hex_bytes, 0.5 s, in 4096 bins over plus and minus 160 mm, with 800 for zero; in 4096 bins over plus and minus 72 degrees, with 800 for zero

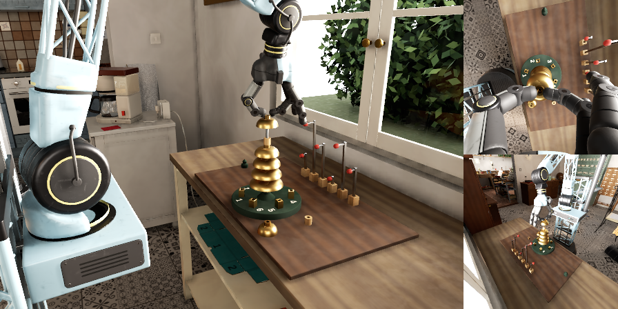R 99 237 1001, -7 97 25, 98 2 19, 9, tips 0 -19 159, 30 95 176, 0 14 160, -30 97 176. Base. Camera 529, -1 33 94, 100 2 0

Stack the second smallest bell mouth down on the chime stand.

7F680382C800800800FFF8008107F38008008008007FD810800800800800800800
